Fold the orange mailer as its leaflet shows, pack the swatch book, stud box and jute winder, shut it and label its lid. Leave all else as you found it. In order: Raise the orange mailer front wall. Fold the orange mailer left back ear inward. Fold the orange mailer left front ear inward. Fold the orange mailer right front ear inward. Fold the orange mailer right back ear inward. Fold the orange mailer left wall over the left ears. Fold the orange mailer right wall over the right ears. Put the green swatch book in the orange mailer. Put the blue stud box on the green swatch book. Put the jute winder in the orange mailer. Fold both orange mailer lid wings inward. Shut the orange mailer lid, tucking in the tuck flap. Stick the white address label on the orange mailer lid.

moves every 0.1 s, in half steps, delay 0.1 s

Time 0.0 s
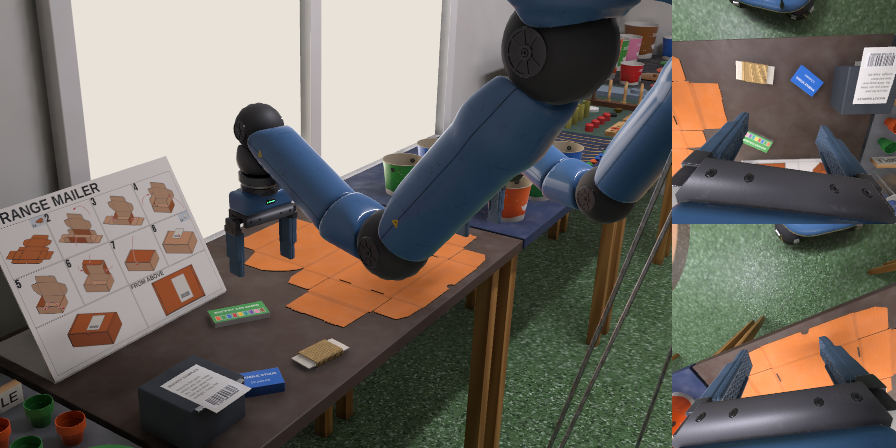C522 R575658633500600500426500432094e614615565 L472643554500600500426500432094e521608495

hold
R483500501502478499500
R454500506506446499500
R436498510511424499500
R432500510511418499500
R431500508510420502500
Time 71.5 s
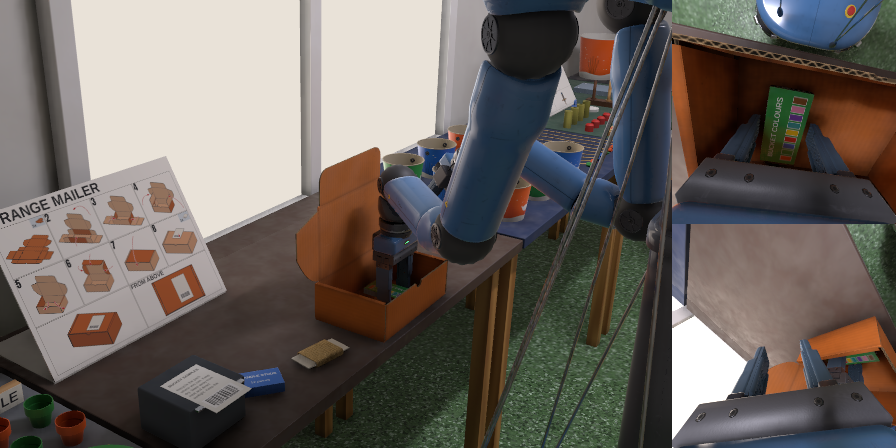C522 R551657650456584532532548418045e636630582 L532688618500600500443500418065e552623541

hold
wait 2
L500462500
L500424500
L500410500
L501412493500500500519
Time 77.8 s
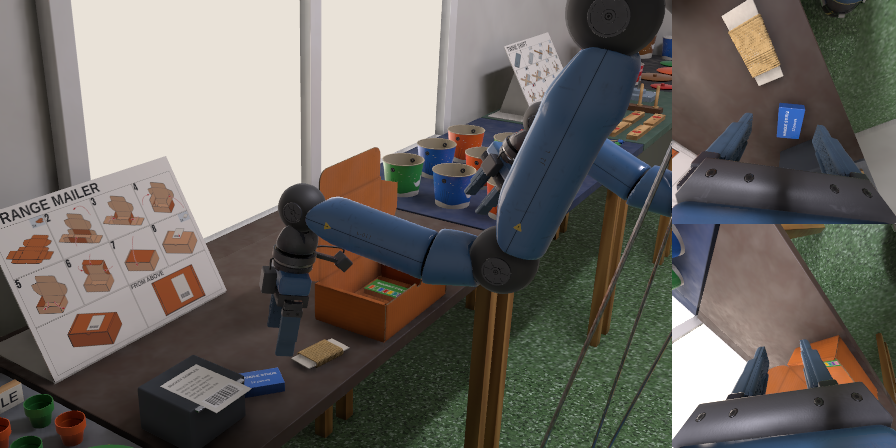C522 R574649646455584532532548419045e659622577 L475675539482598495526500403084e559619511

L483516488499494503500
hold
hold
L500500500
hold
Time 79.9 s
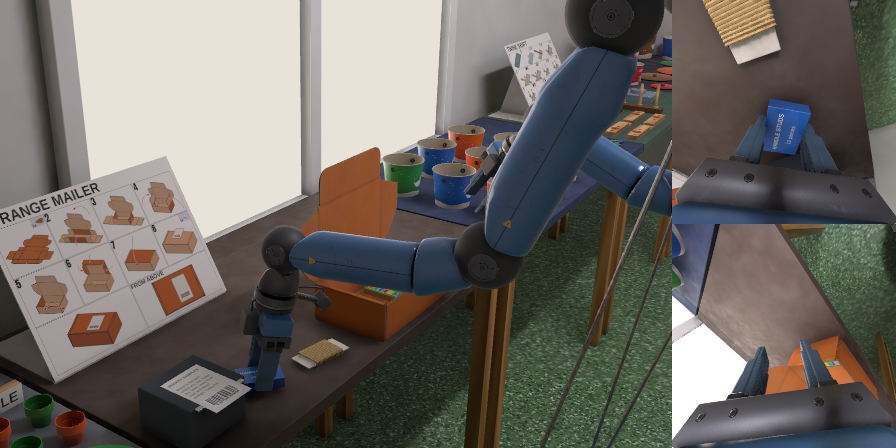C522 R574649646455584532532548419045e659622577 L471684537480598495528500404046e558619511

L557422575500534500500
L571446590500544500500
L581464597499548498500
L584470600499550498500
L585472601499552498500
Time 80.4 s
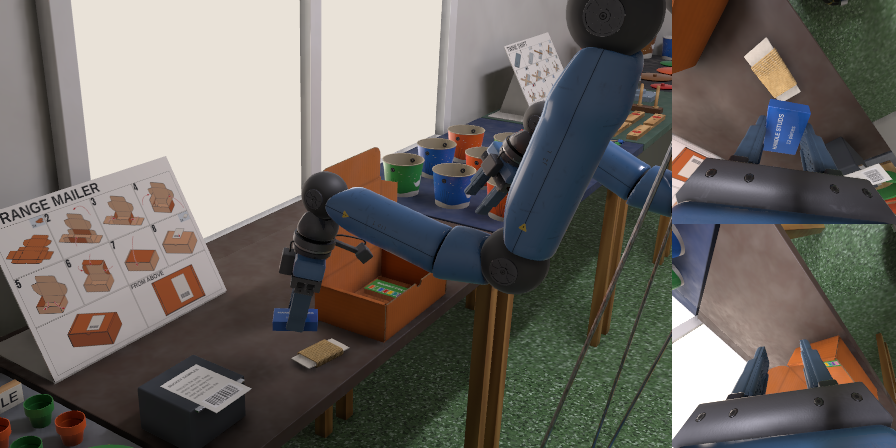C522 R575649646455584532532548419045e659622577 L489667558479598502492500400046e568621513

L583472602499552498500
L581474606501550497500
L576474610502546499500
L572474612502536499500
L572474612502522499500
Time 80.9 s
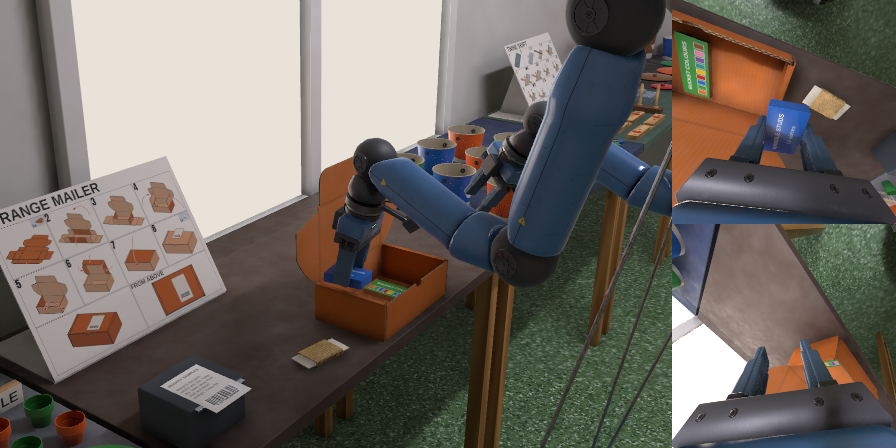C522 R574649645455584532532548419045e659622577 L511660587482598510449500414046e570620520

L572476612502512499500
L572488607
L565520596500500500500
L552552577500498500500
L528568546
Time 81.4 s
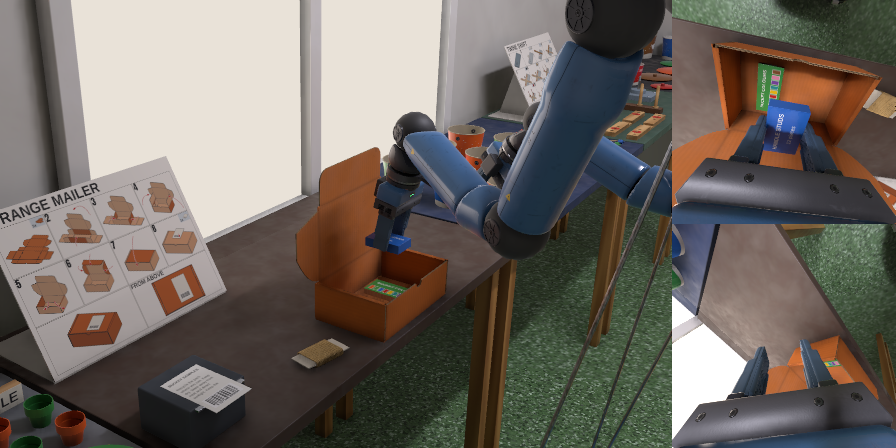C522 R575649646455584532532548419045e659622577 L530660614483598511443499418046e571615536

L506574517
L496576502
L494572501
L495560503
L496544502
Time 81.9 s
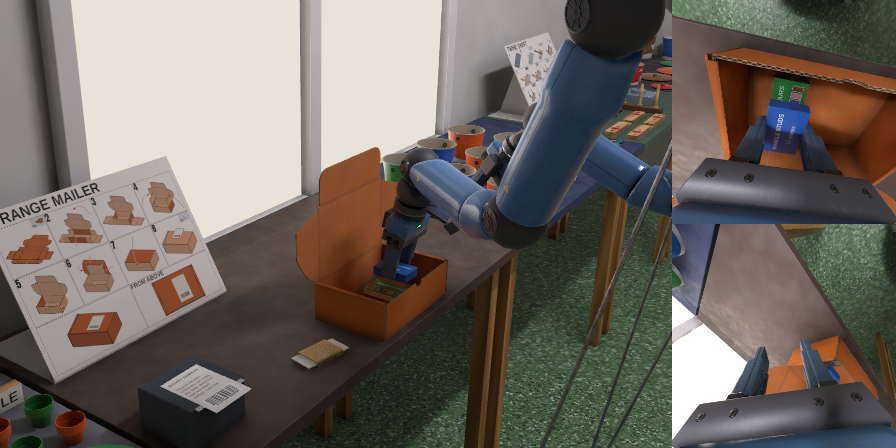C522 R574649645455584532532548419045e659622577 L531680618483598511443500418046e570614538

L498526501
L500512500500500500514
L500504500
hold
hold
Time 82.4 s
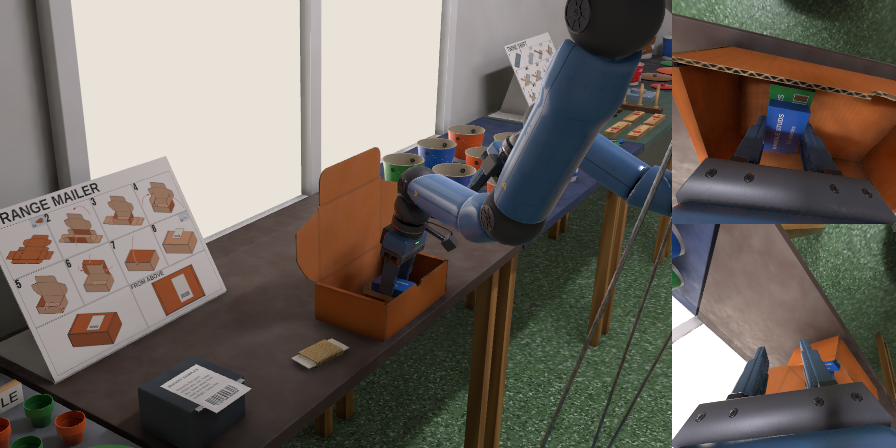C522 R574649646455584532532548419045e659622577 L531685619483598511443500418057e570614539

hold
hold
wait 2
L502500499
hold
hold
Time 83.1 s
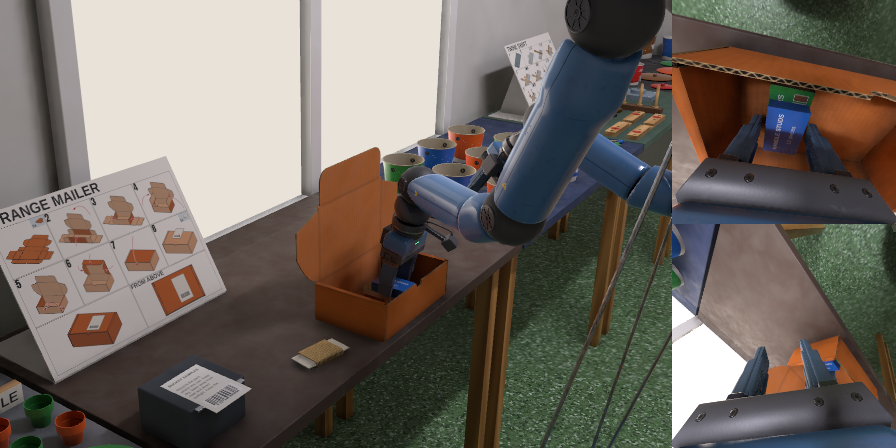C522 R574649646455584532532548419045e659622577 L531685619483598511443500418060e570614539

hold
L503462496
L505424496
L506408495
L505410491500496500523
L487418468500480500500
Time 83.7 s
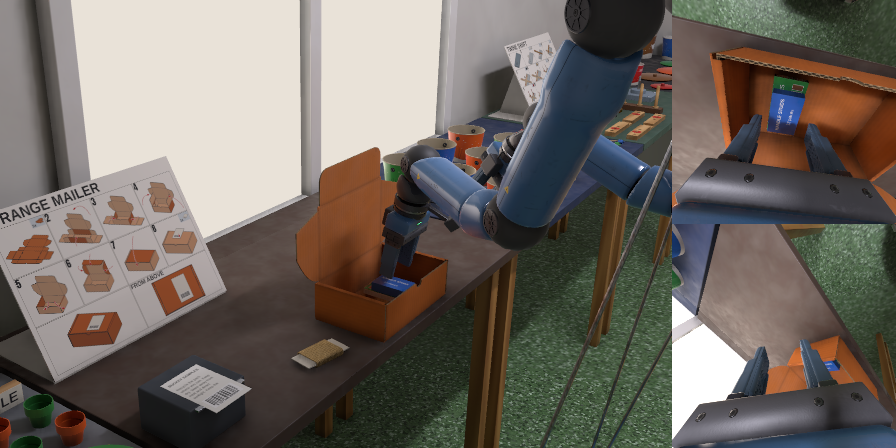C522 R574649646455584532532548419045e659622577 L532670618483598512444500417060e571615536

L467430443499462498500
L450464417497446499500
L442498399497434499500
L442514390498430501500
L445516391501432502500
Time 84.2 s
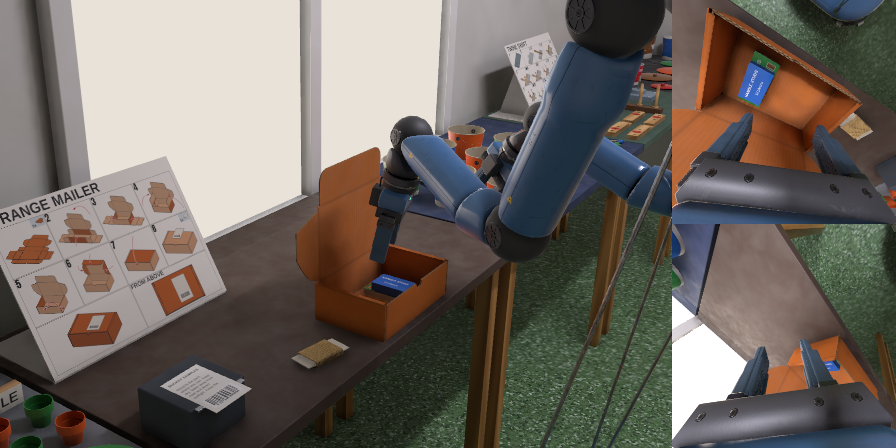C522 R574649646455584532532548419045e659622577 L521659598480598503486500401083e570619526

L444518394502432504500
L441522397502432504500
L437530404500432500500
L436540411499432498500
L447558430497442499500
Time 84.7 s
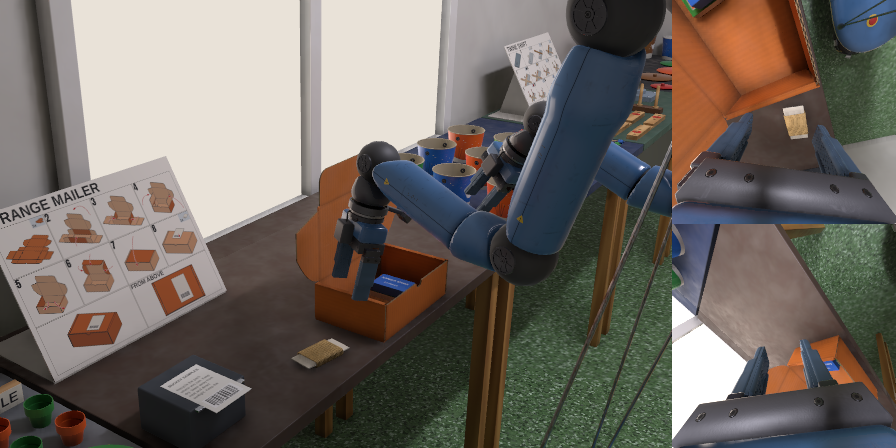C522 R575649645455584532532548419045e659622577 L504666570481598491549501413083e568621517

L461570450497456499500
L477550471498476501500
L490522489500490500500
hold
L500500500
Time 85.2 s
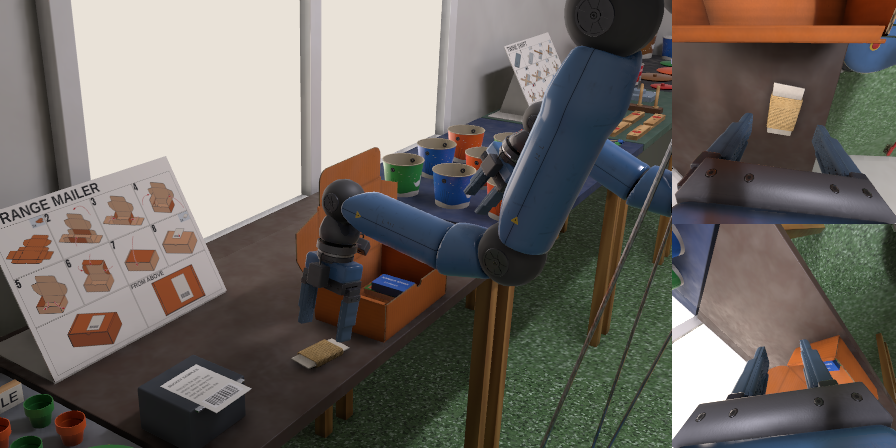C522 R574649646455584532532548419045e659622577 L497678561486598485572500430083e565620517

hold
hold
L497518499500502500492
L495538498500504500500
L495544498
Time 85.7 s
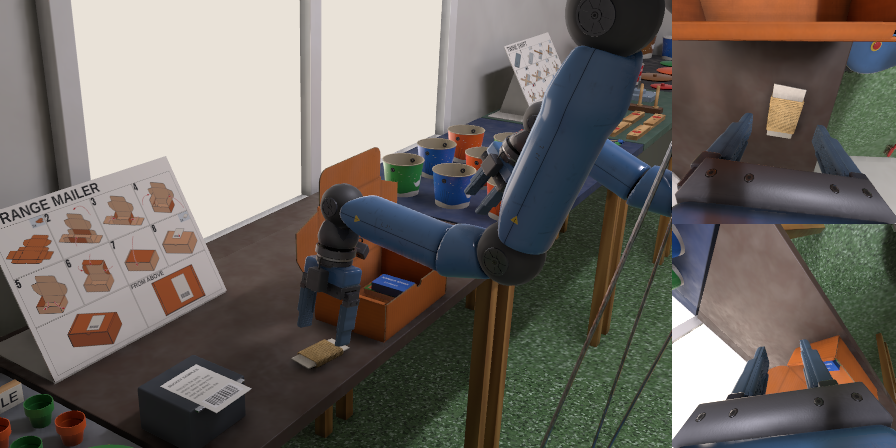C522 R574649646455584532532548419045e659622577 L496682561486598485570500429083e565620517

L496538497
L499526498
L499514498501500502470
L500506500
L500504500
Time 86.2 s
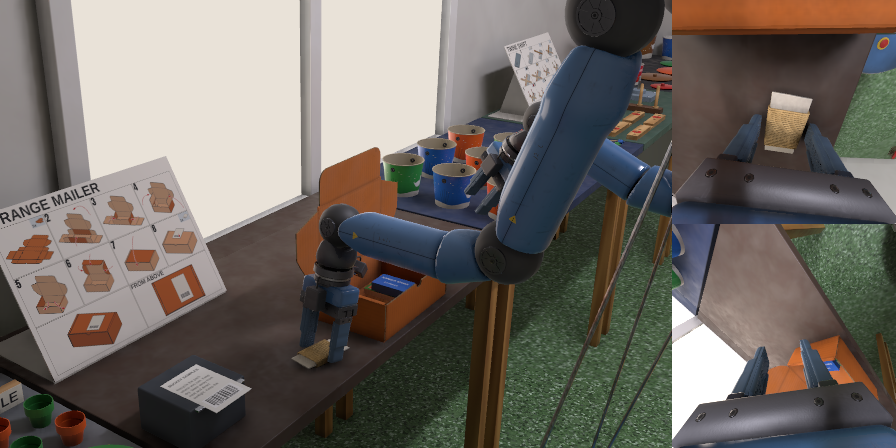C522 R574649646455584532532548419045e659622577 L495689560485598486570500429049e564620517

L500502500
hold
L500502500500500500495
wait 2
L502486499
L504466503500502500500
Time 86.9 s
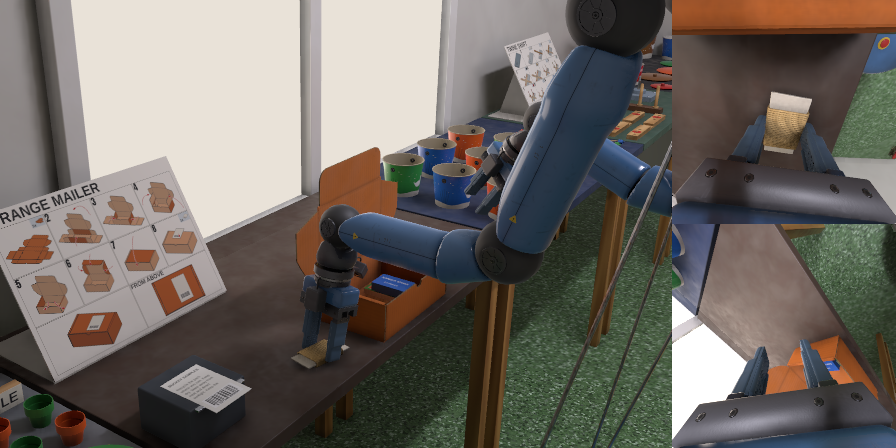C522 R574649646455584532532548419045e659622577 L495688560485598486570500429049e565620517

L507430506500510500500
L518404509499522498500
L535406519499544498500
L553422528498564501500
L570442540498572501500
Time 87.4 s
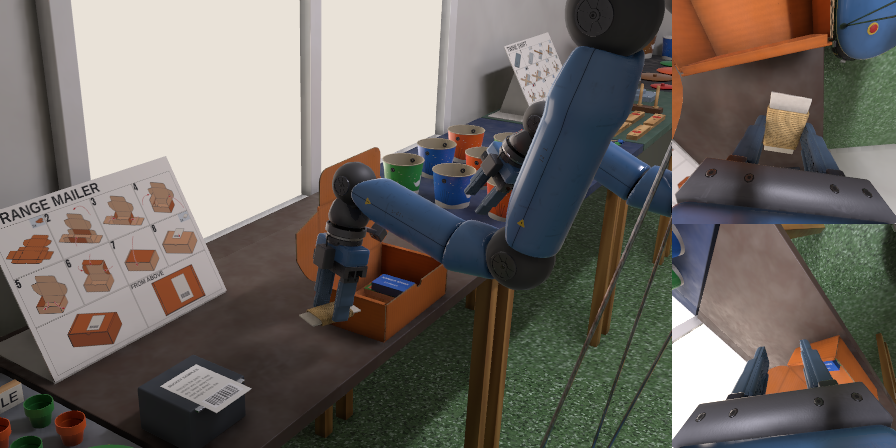C522 R574649646455584532532548419045e659622577 L503666564481598491544500410049e570622514

L577458552499574498500
L569470567499576498500
L556478582499576498500
L534484597502574499500
L515496603502570499500
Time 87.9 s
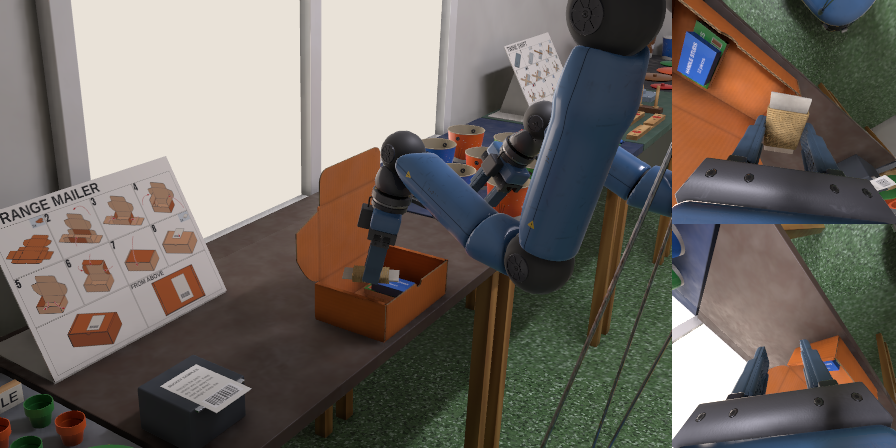C522 R575649645455584532532548419045e659622577 L519658584480598505475500403049e574622517

L506528592502560499500
L502560570500546500500
L498576538500526500500
L495576513
L495574503
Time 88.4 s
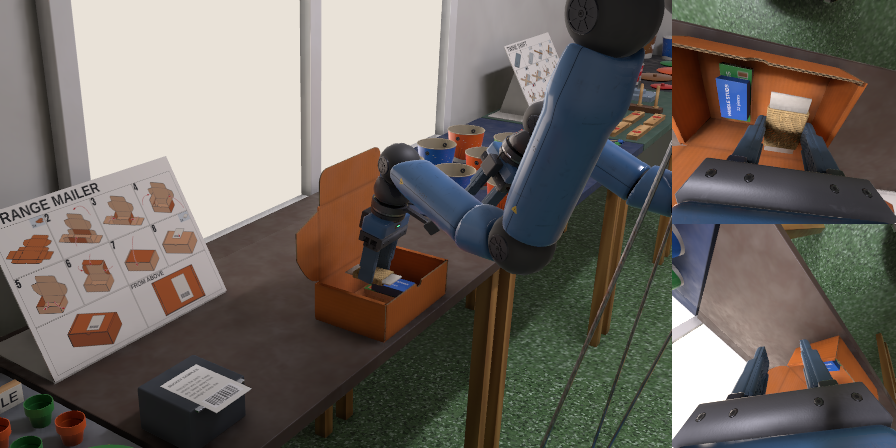C522 R574649646455584532532548419045e659622577 L520673600483598511443499418049e570619524

L496572500
L496560502
L496546502
L498528501
L500512500503500501514
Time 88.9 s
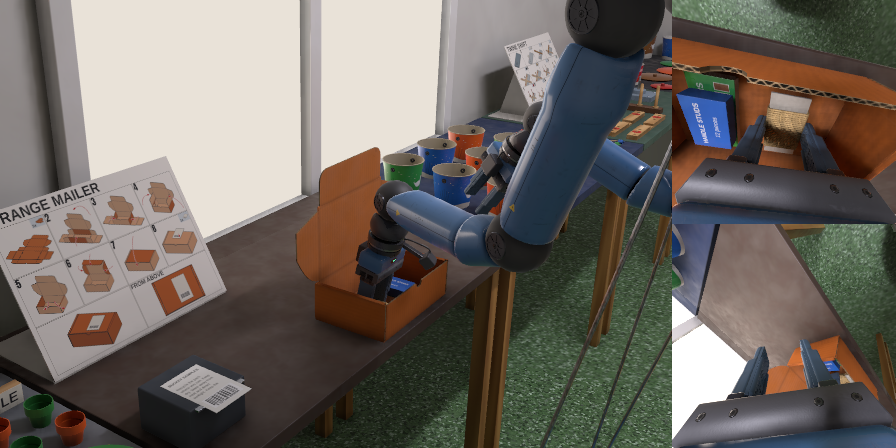C522 R574649646455584532532548419045e659622577 L519688600483598511443500417049e569619526

L500504500
L499502498500500500500
hold
hold
hold
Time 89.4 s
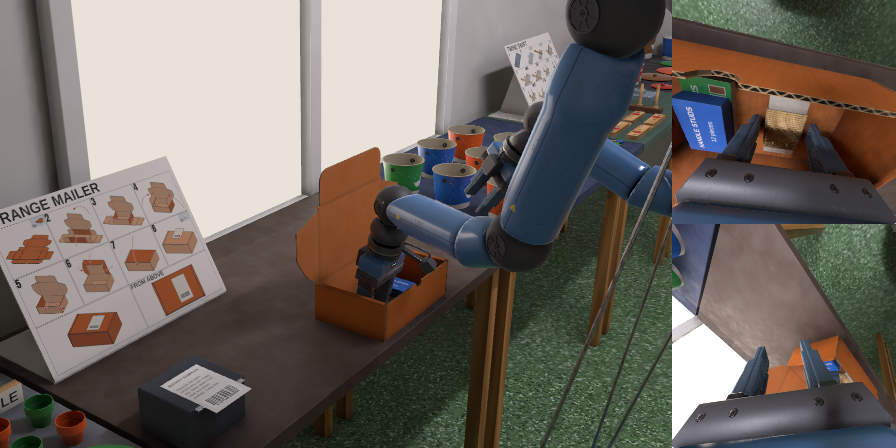C522 R574649646455584532532548419045e659622577 L519688600483598512443500418063e570619525

hold
hold
R460494519481478507500 L504460498
R420486537462454513500 L505422497
R408478548451446514500 L505412497
R412476548450446510500 L503414496500502500482
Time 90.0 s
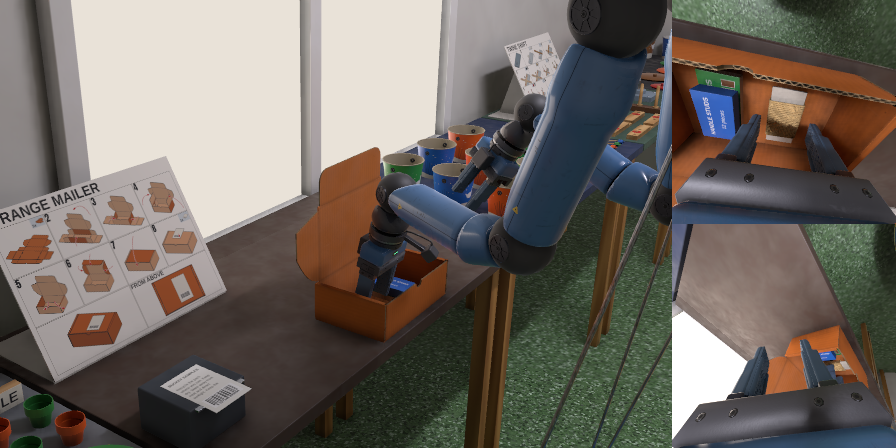C522 R564647650446584505547536420045e641624594 L519677599483598512443500418063e571620524

R423474543455452508500 L495416485504516500500
R435474535460460503500 L487420473511532499500
R440478524463464502500 L480430461514542502500
R443486507464470499500 L469446453518548509500
R444494498467476496500 L463458449521552512500
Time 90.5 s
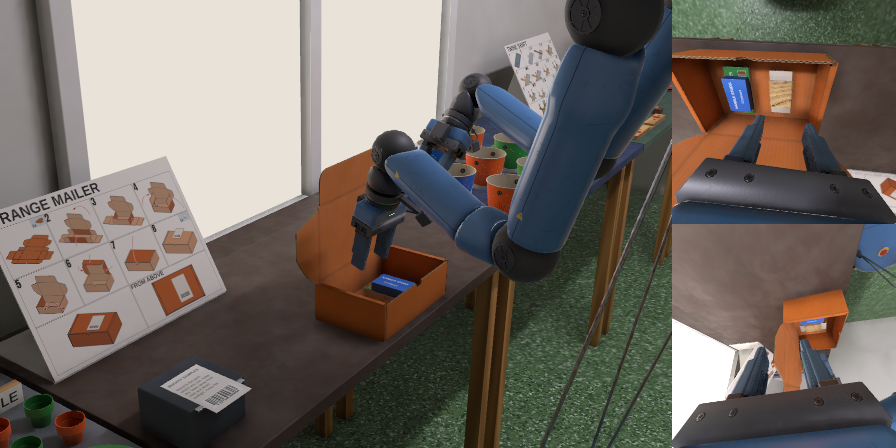C522 R544641661451572451577509436045e618610628 L516657593486596525425506435045e572621516

R459498497477484498500 L450462444523556516500
L434460438525560519500
R499502498497500499500 L425462438526562519500
L420464447530566512500
L421470464533572504500
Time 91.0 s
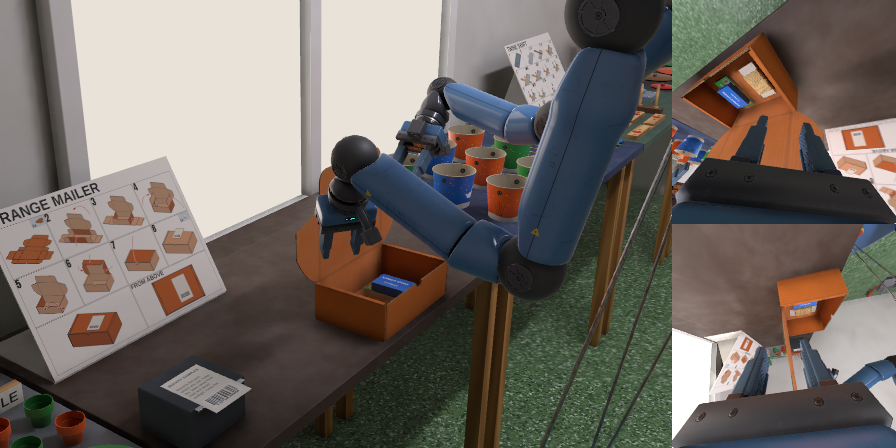C522 R537641660457564436583499444045e611603634 L499646578495585553401503486045e566621509

L426470484534574497500
L440476504531572495500
L458488524523564493500
L479498530517548494500
L491500519510528498500
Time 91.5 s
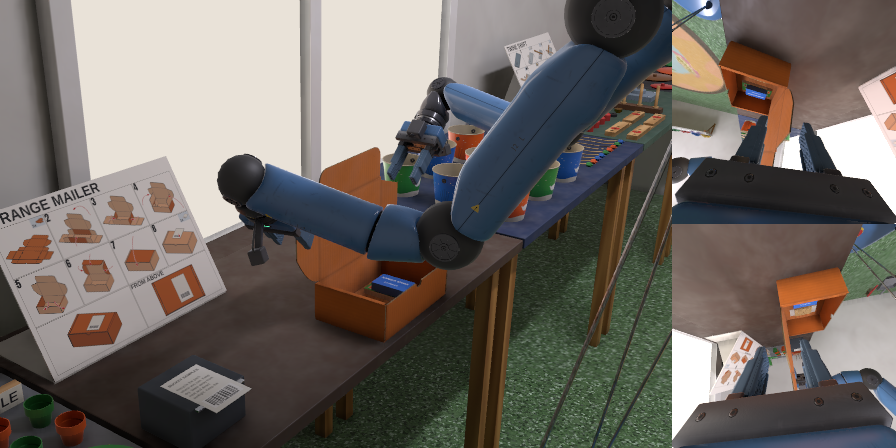C522 R537641660457564436583499444045e611603634 L483641578538566564413502549045e535607516

L501500506504512500500
L503500501
hold
hold
hold
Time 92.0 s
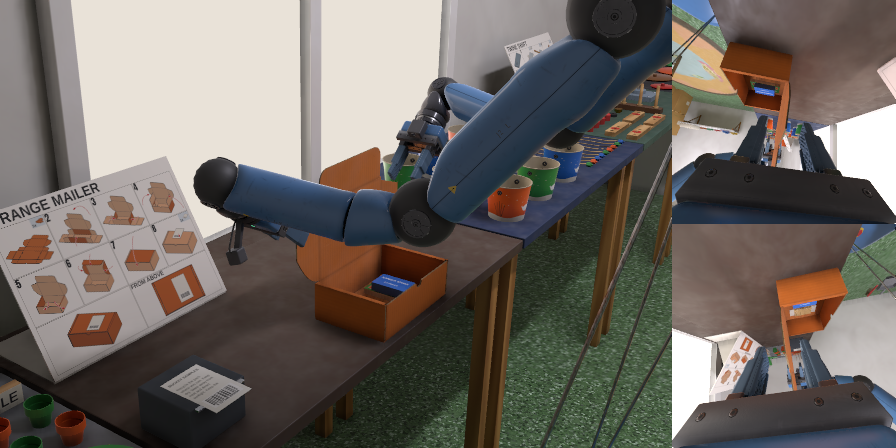C522 R537641660457564436583499444045e611603634 L482641579544564563418501557045e532605517

hold
hold
R502498499
hold
hold
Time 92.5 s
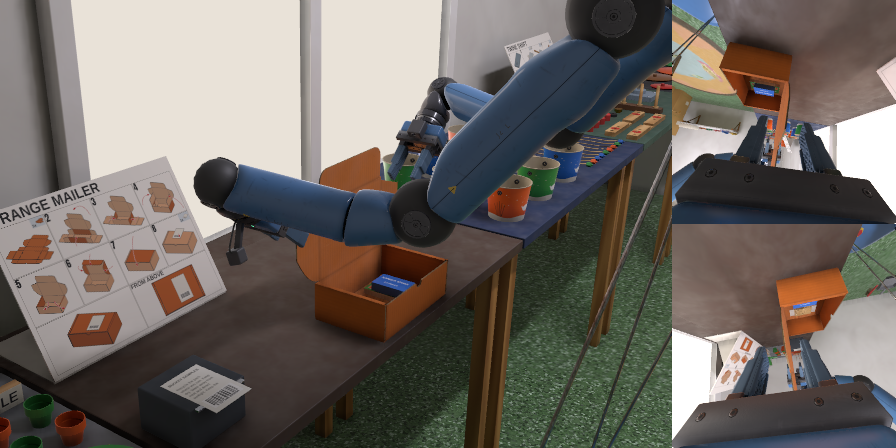C522 R537641660457564436583499444045e611603634 L482641579544564563417501556045e532605517

hold
R492512488500500500480 L507510510500500500480
R484522475 L515522522499500498500
R481528469499500498500 L517528527
R482526471499500498460 L516526524
R489518481 L512518516498500501466
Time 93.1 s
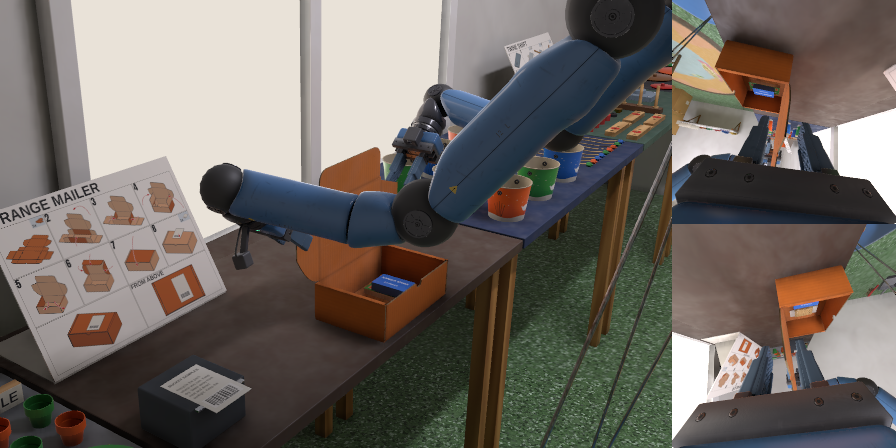C522 R534646655458564436583498444020e610604631 L485646584544564563418502557027e534606519

R493508490 L506510508
hold
R502504495499504498500 L504502500500496500500
R507504488499524498500 L512502497500474500500
R515504480501548497500 L523502492500452500500
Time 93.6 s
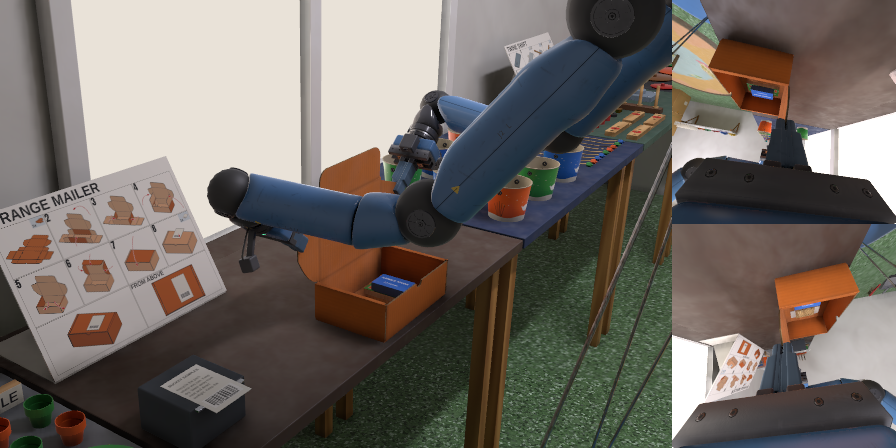C522 R533647653455564438580498441002e613608628 L486647585542565564415502553001e539609518

R522504472502562499500 L532502489500438500500
R521506466501572497500 L539504493498430501500
R518506463499576498500 L539504499498424501500
R513506461499578498500 L539504504498422501500
R506506462499574498500 L537504509497426499500
